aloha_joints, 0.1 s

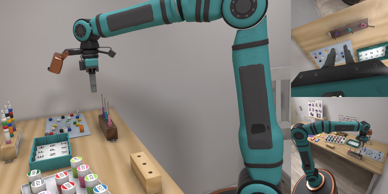R joints 61 2 96 0 81 -38, 365 -543 171, 0 0 -100, 39 92 0, 26. Base. Camera 796 363 379, -58 -77 -25, -79 62 -6
[1.061, 0.042, 1.677, 0.003, 1.416, -0.660, 0.24, 0.000, 0.000, 0.000]

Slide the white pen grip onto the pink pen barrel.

[1.000, 0.101, 1.641, 0.002, 1.393, -0.451, 0.24, 0.000, 0.000, 0.000]
